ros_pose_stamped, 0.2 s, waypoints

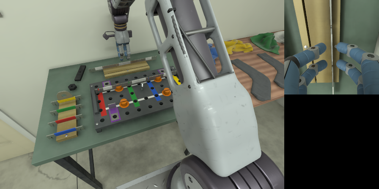R 969 27 51, 1 0 -100, 100 -1 1, 18, tips 18 -17 147, 18 17 147, -18 17 146, -18 -17 146. Camera 300 163 461, 64 -23 -73, -34 -94 0
pose: {position: {x: 0.9694, y: 0.0270, z: 0.0507}, orientation: {x: 0.712, y: 0.702, z: 0.002, w: 0.002}}
gripper: {position: 0.0175}
thumb: {thumb_x: 0.0183, thumb_y: -0.0167, thumb_z: 0.1466}
index: {index_x: 0.0184, index_y: 0.0168, index_z: 0.1467}
middle: {middle_x: -0.0184, middle_y: 0.0166, middle_z: 0.1464}
ring: {ring_x: -0.0184, ring_y: -0.0165, ring_z: 0.1463}

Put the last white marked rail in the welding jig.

pose: {position: {x: 0.9691, y: 0.0260, z: 0.0427}, orientation: {x: 0.712, y: 0.702, z: 0.002, w: 0.003}}
thumb: {thumb_x: 0.0182, thumb_y: -0.0159, thumb_z: 0.1466}
index: {index_x: 0.0184, index_y: 0.0175, index_z: 0.1460}
middle: {middle_x: -0.0184, middle_y: 0.0167, middle_z: 0.1464}
ring: {ring_x: -0.0184, ring_y: -0.0167, ring_z: 0.1463}
